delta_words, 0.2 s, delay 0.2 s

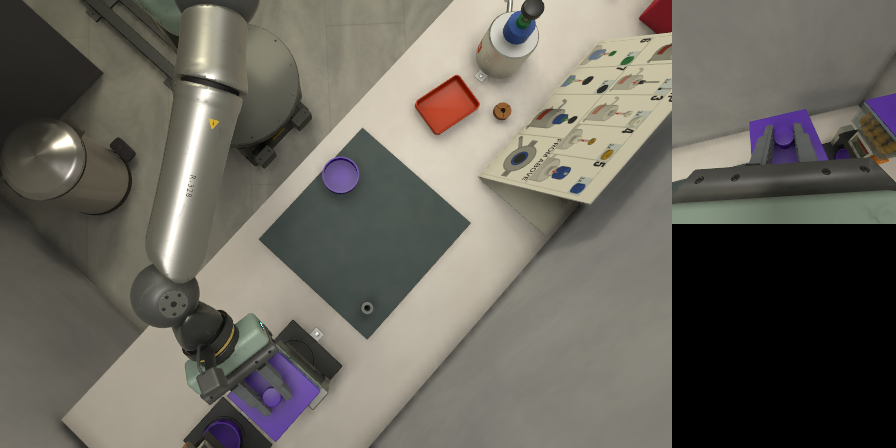R -91 728 -158, 50 57 -65, -79 0 -61, 25. Camera 1072, -1 99 11, 100 1 0

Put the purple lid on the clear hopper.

R down 13 tipaway 0 close 12
